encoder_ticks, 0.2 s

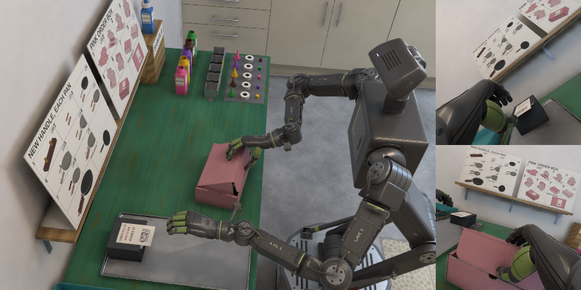R joints 56 32 -84 122 -10 -74 105, 488 2 920, 49 40 -77, 87 -12 49, 59, tips 16 10 125, 21 82 125, 4 87 126, -12 90 121, -28 87 109. L joints 32 48 -38 90 -30 -24 84, 661 320 932, 79 -1 -62, -62 2 -79, 30, tips 15 -24 124, 21 -69 125, 4 -69 125, -12 -70 122, -27 -72 109. Torso joints 401. Base. Camera 452 1118 2160, 7 -69 -72, -99 -12 2
2683,2413,1091,3438,1933,1203,3246,59,16,10,125,21,82,125,4,87,126,-12,90,121,-28,87,109,2407,2591,1610,3073,1705,1778,3008,30,15,-24,124,21,-69,125,4,-69,125,-12,-70,122,-27,-72,109,401,0,0,2048

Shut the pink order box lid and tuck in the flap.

2688,2412,1098,3435,1947,1203,3241,43,15,16,124,21,78,125,4,80,125,-12,86,121,-27,84,109,2407,2592,1610,3074,1705,1777,3008,29,15,-24,124,21,-69,125,4,-68,125,-12,-69,122,-28,-72,109,400,0,0,2048
